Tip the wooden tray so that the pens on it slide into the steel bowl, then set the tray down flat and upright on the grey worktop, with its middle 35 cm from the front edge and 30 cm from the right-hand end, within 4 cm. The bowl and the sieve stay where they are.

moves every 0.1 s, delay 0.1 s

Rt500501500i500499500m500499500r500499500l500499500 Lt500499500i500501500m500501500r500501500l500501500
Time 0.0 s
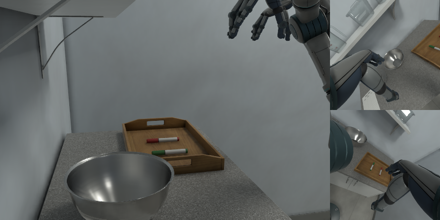C515 R598504524500600500400500495093t515490622i521603619m504605623r487605619l472601598e681492581 L554500424500600500600500504093t515510622i521397619m504395623r487394619l472398598e612493488

R496504503501498500500t500512500i500489503m500488500r500488500l500492504 L497505504499502500500t500488500i500511503m500512500r500512500l500508504
R489511507502495501500 L493512510499504499500r500512500
R481518512503492502500t500511500i500492502m500489500r500490499 L487520517498506499500t500489500i500508502m500511500r500511500
R475524516503490503500t500511500i500491502m500489500r500490499l501495502 L482526522497509499500t500488500i500509502m500511500r500510500l500505502
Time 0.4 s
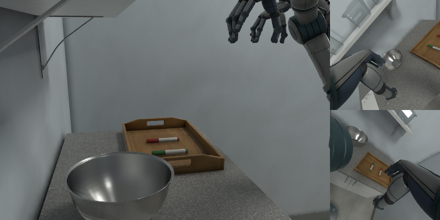C515 R594508527499600502401499488077t515502622i521593622m504593623r488594620l472594602e678494584 L552504428501600498600499499077t515498622i521407622m504407623r488406620l472406602e612495491

R470529519504488504500t500511500i500481501m500488500r500488500l501494502e482521521 L479531525497511498500t500489500i500519501m500512500r500511500l500506502
R469532520505486504500t500509500i500483501m500488500r500487500e480525522 L477534528497512498500t500491500i500517501m500512500r500510500
R467534521506484504500t500507500i500490500m500488500r500487500l500495502e480527521 L476537529496513498500t500494500i500510500m500512500r500510500l500504502
R467535521506483505500t500505500i500493500m500489500r500489500l500496502e481528520 L477538528496514498500t500495500i500507500m500511500r500511500l500503501
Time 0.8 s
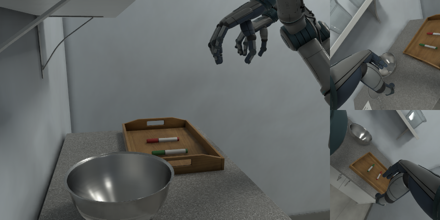C515 R580521535492599509406495468050t515513622i521576623m504579623r488579619l472588604e670504593 L542519439503600492598496481050t515487622i521424623m504421623r488419620l472412604e609501500

R468535521506483505500t500505500m500494500r500495500l500495502e482530518 L477538528496515498500t500495500m500506500r500505500l501505502
R470533519506483505500t500506500m500496500r500497500l500491502e482530515 L478536527496514498500t500494500m500504500r500506500l501508502
R471533518506483505500t500508500l500489502e483530512 L479536525496514498500t500492500
R472532517506484505500t500503499i500496499m500497499e484529510 L480535524496514498500t500498499i500504499m500503499l500510502
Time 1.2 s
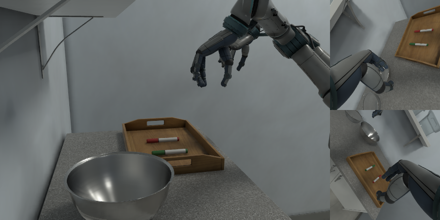C515 R567536544482597514417493444036t515520622i521571623m504572623r488572619l472578607e662517599 L533535451504599485591491461036t515480622i521429623m504428623r488427620l473419607e607508506

R473532517506484505500t502518495i499489498m500493498r500499500l500495501e485530508 L481534522496514498500t501483495i499511498m500506498
R474531516507483505500t500502500i500501500m500500499e485529505 L481533521496514498500t500495499i500502500m500502500
R475531515507483505500m500502501 L482532520496514498500t501485496i500505499m500503499
R477528513506483505500 L483530518496514498500t499506502i500493501m500496501
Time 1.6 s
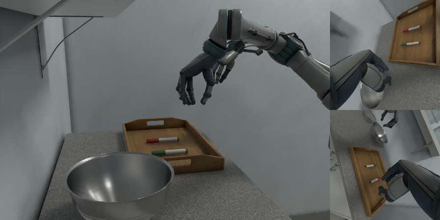C515 R555550551471594517435493425027t515527621i521569623m504570622r488572619l472574608e655530602 L525550460503598478581484443021t516469620i521435622m504432622r488428620l473426608e604514508

R479528512506483505500 L484529517496514498500
R480527511506483505500 L485529516496514498500
R481527511506483505500 L486528515496514498500t500504501
R482527511506483505500e488525495 L487528513496514498500
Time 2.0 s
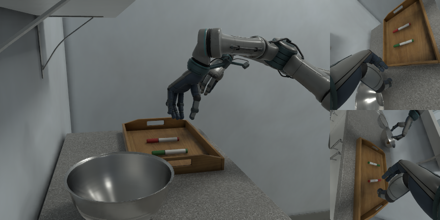C515 R546561556460590516456497410032t515524622i521571623m504571623r488571619l472573608e650540601 L518563467502596472566478429031t515475622i521429623m504429623r488428620l473427608e600518509

R484526509507483505500e488522493 L487527512496514498500
R485525508507483505500e488520491 L488526511496515498500
R486523507506484505500e488517490 L489524509496514498500
R487523506506484504500e489514488 L490523508496514498500
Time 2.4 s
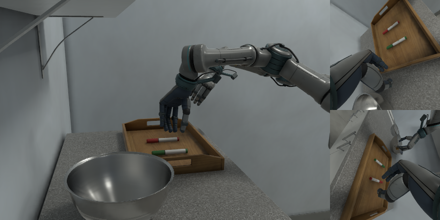C515 R538572560450586513480503402032t515524622i521571623m504571623r488571619l472573608e645549597 L513574471498594466549471418032t515476622i521429623m504429623r488428620l473427608e596522508

R489522506507484504500e489514487 L491523507496514498500
R490520504506484505500e489513487 L492521506496513499500
R491519503505485504500 L493519504496512499500
R493517502505488503500 L495517503497510498500
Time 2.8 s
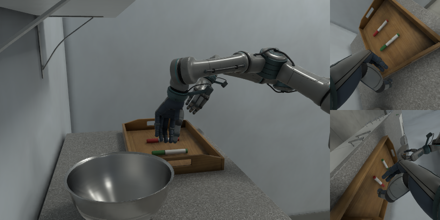C515 R534581562442581507503511401032t515524622i521571623m504571623r488571619l472573608e640554591 L509583474493592461531465412032t515476622i521429623m504429623r488428620l473427608e592526507

R494516501503492502500 L495516502498507499500
R494516500 L495516501
R496511500 L496512500
R499505500
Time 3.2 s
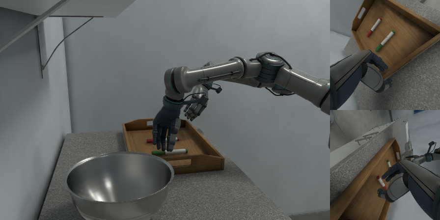C515 R531587562440580505510513401032t515524622i521571623m504571623r488571619l472573608e638556588 L507590474492591460525463411032t515476622i521429623m504429623r488428620l473427608e590529506

L500500500
hold
Lt500499500i500501500m500501500r500501500l500499500
R498505500500500501500 L499501500l500501500
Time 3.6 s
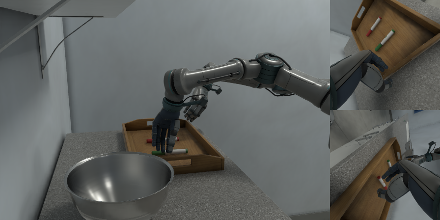C515 R531588562440580505510514401032t515524622i521571623m504571623r488571619l472573608e638556588 L507590474491591460525463410032t515476622i521429623m504429623r488429620l473426608e590529506

R496514500500500502500 L499502501i500503500r500503500l500499500
R494522500500500502500 L498506501t500495499i500504499l500504500
R491527499500500502500 L497512501t501485496i500509498m500504499r500504500l500505500
R491525498500500502500 L495518500t501494499i500504500m500502500
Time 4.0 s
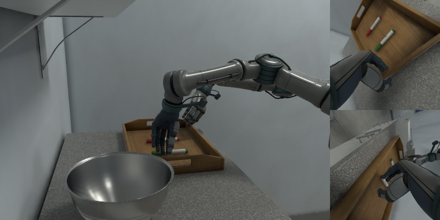C515 R529596561438578505509514401032t515524622i521571623m504571623r488571619l472573608e637560586 L506592475491591460525463411023t515470621i521435622m504430623r488432620l473430608e589530506

R494521499 L493522499t502484494i500510498m500505498
R497515500 L493522499t500501501i500497500m500501500
R500510501 L494521499t501490497i500503499m500504499r500504500l500504500
R501505501 L495518500t503475488i500511496m500508498
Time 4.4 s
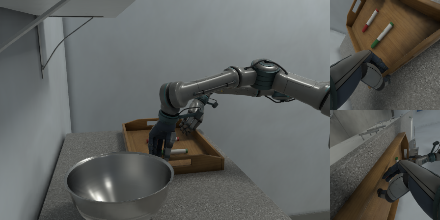C515 R527603561437578505509514401032t515524622i521571623m504571623r488571619l472573608e636563584 L503603474492591460525463411012t516464620i521439622m504435622r488436620l473433608e586535504

R502504501 L496515500t505464479i499520493m500511496
L497510501t505467480
Lt505466479i500518494r500502500l500502500
Lt506465479
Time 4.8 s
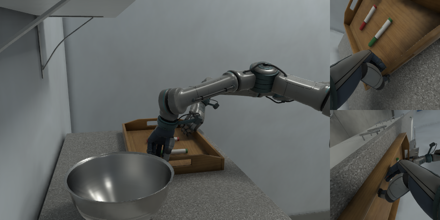C515 R528603561437577505509514401032t515524622i521571623m504571623r488571619l472573608e637563585 L503604474491591460525464410007t516463620i520441621m504440620r488438620l473436608e585536504

R498503500 Lt506465478
R502502500500500500500 L499508501500501499500m501505499
R508502500500502500500e511508516 L501508502500502499500
R515503499500503500500 L502508503499504499500
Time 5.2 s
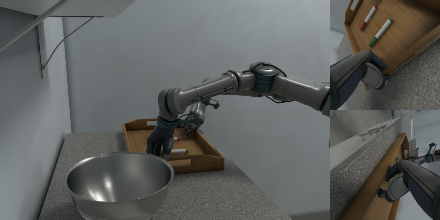C515 R529603561437577506507514401032t515524622i520570623m504571623r488571619l472573608e639564588 L502604474490592461524464410007t517463620i523442622m505441620r488439620l473437608e585536504

R521504499500504500500 L504508503499505499500
R528504498500505500500i502502500 L507508504499506499500m500505498
R530504495501506500500 L508508503499507499500
R533504493501507500500e527501528 L508508503499509499500
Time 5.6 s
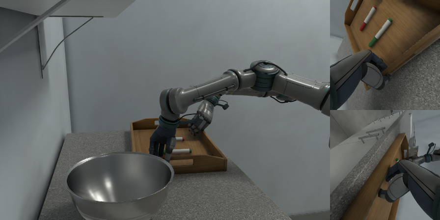C515 R540603560438577512498513401032t515524622i520571623m504571623r488571619l472573608e649565600 L505604476487591462517464408007t517463620i523442622m505441620r488439620l473437608e587534505

R536504491501508500500i502501500e529501526 L508508503499509499500
R536504490500508499500i503501500 L509508503499509499500
R534504489500507499500i503501500 L509508503499509499500
R530504489501506500500 L507508503499508499500
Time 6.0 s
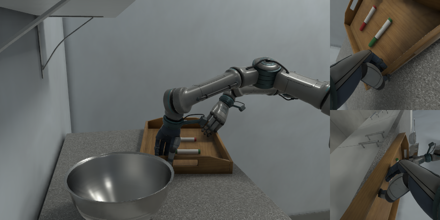C515 R556603556440578520484513402032t515524622i521571623m504571623r488571619l472573608e660564610 L508604478481591464503464407007t517463620i523442622m505441620r488439620l473437608e589532506

R527504489501506500500 L506508502499508498500
R521504491500504500500 L506508501499506498500
R516503493500503499500e509501505 L504508501499504499500
R509495496500502497500 L503508500499503499500
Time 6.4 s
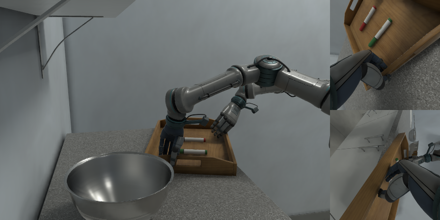C515 R563603554442578524477513404032t515524622i521571623m504571623r488571619l472573608e665562613 L510604479479591465496464407007t517463620i523442622m505441620r488439620l473437608e590531507

R501485500499500494500i502502501
R496476507498498491500
R494471514496498488500i499500500
R493473522495498485500i498499500e488486494
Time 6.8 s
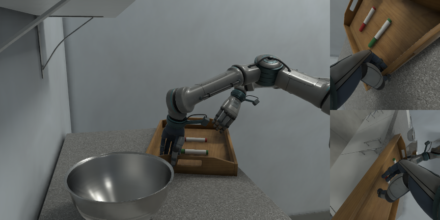C515 R564594556452585521479512403033t515524622i523573623m504571623r488571619l472573608e662556612 L511604479479591466495464407007t517463620i523442622m505441620r488439620l473437608e590531507

R492476530494499483500e486488491 Le500502501
R492484535494499482500i499499500e483489488
R491490541494498482500e481492485
R491499540495498485500
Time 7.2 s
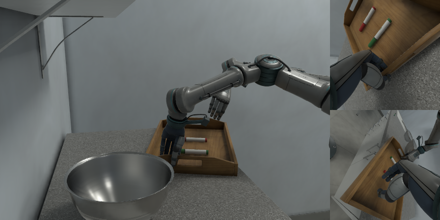C515 R562587571475596512484508402032t515524622i521571623m504571623r488571619l472573608e655551607 L511604479479591466495464407007t517463620i523441622m505441620r488439620l473437608e590530507

R490505538496499487500
R492510530497500490500
R494511520499500494500
R496509512500500497500
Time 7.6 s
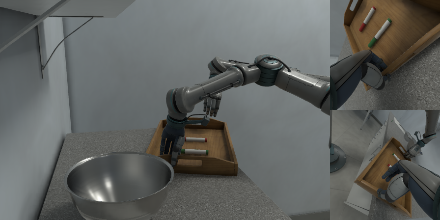C515 R560590584489599506487505401032t515524622i521571623m504571623r488571619l472573608e648551600 L511604479479591466495464407007t517463620i523441622m505441620r488439620l473437608e590531507

hold
hold
hold
hold
hold
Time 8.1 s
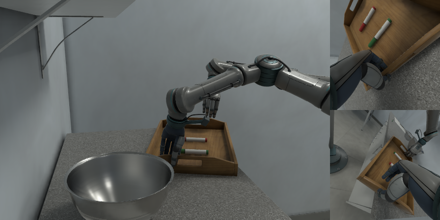C515 R559590585490599507487505401032t515524622i521571623m504571623r488571619l472573608e647551600 L511604479479591466495464407007t517463620i523441622m505441620r488439620l473437608e590531507

R496502501
hold
hold
hold
R495508502t500504499i500496499m500498499r500497500l500497500 L499505499
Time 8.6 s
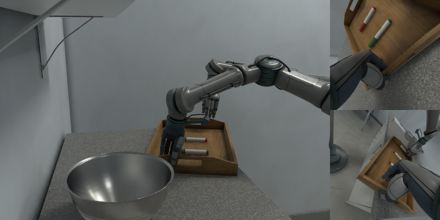C515 R559591585490599507487505401032t515524622i521571623m504571623r488571619l472573608e646551599 L511604479479591466495464407007t517463620i523441622m505441620r488439620l473437608e590531507

R491516505500499499500t501512497i500491499m500496499r500495500l500495500 L499503499
R489522505t500506498i500495499m500498499
R490524503t502516495i500491498m500495499
R492523501t500500501i500501500m500499500 L500503500499500500500t504466478i496519492m500506497
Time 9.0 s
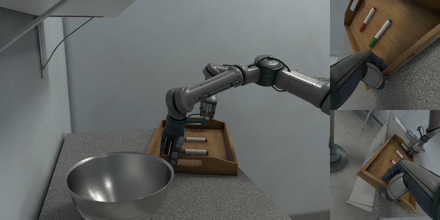C515 R556598587491599506488505401019t516532620i521564622m504568622r488567619l472569608e642554593 L511604479479592466494464407007t517463620i524441622m505441620r488439620l473437608e590530507

R494521501t501510497i500494499m500497499r500496500l500496500
R494518501t502517492i499488497m500495498
R495515501t505532481i499478493m500489496r500496500l500496500
R497509501t504528483
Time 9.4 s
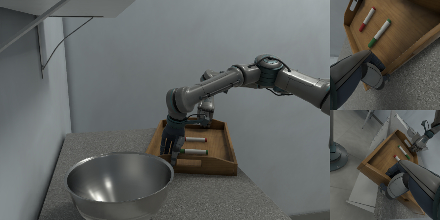C515 R553605587490599506488505401007t517541617i521562622m504564621r488564619l472565608e639556589 L511604479479591466494464407007t515462620i516441621m504440620r488439620l473437608e590530507

Ri500477492m501491498r501493498l501498500
Rt504528483i500476491m501491497l501498500
hold
Rr500494498l500499500
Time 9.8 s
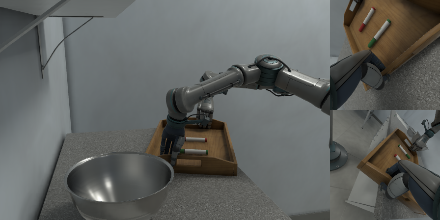C515 R553606587490599506488505401005t517542617i521562622m505562621r488562619l473563608e639556589 L511604479479591466494464407007t515462620i516441621m504440620r488439620l473437608e590530507

Lt506467479i504521492
hold
hold
R497499499500501501500 L499495498500499501500
R496490497500500502500 L499486496500499502500
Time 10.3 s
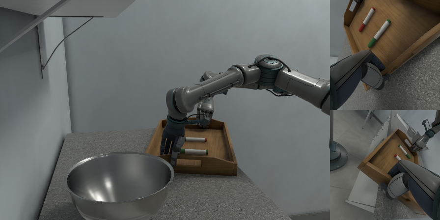C515 R553606587490599506488505401005t516541618i516561622m504562621r487562619l473562608e639556589 L511604479479591466494464407007t515462620i516440621m504440620r488439620l473437608e590530507

R496480494501500504500 L498474494500499505500
R497471491501500507500t505531481i503474490m500489496l500497500 L500465490500499507500t505465479i503524491m500510497r501508497l500502500
R496466488502500511500e515493519 L502457485500499511500i503526490m500511496l500504500
R494464485502499514500t504533479r500496499l500497500 L502454482501498514500e515479503
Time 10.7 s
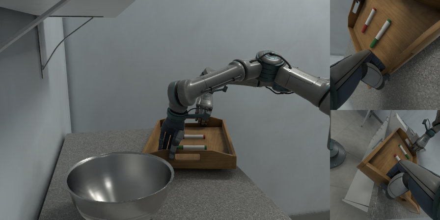C515 R550598584482598507488505401005t517540619i520561622m504561621r488561619l472561608e643553595 L510593476472590466498464407007t517461620i520440622m504439621r488440620l473438608e594523507

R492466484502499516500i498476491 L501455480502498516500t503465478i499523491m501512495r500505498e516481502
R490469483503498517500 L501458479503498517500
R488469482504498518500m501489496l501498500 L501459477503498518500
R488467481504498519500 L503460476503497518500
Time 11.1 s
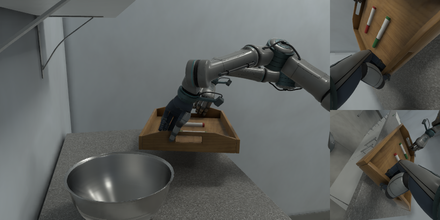C515 R545584577460591510490506401005t517541619i522561622m504561622r487560619l472559608e648551601 L509574467452582469508469405006t516462620i519441622m504440621r488440619l473441608e600514506

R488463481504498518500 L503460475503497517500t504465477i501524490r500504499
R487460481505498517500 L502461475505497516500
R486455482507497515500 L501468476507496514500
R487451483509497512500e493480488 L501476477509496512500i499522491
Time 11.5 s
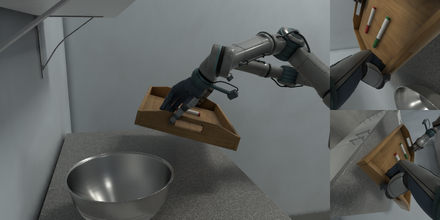C515 R537566568436575515492512401005t517540619i522561622m504561622r487560619l473559608e648546600 L508556456433569473520481404006t516462620i521441622m504440621r487440619l473441608e605506501

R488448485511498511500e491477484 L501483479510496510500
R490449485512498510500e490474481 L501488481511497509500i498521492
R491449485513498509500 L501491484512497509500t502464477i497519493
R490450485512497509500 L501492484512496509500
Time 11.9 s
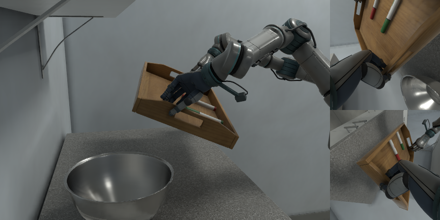C515 R532546562426564522493526404006t517540619i522561622m504561622r487560619l473559608e644535592 L508551449425563480525498403006t518462621i525441622m504440621r487440619l473441608e605500493

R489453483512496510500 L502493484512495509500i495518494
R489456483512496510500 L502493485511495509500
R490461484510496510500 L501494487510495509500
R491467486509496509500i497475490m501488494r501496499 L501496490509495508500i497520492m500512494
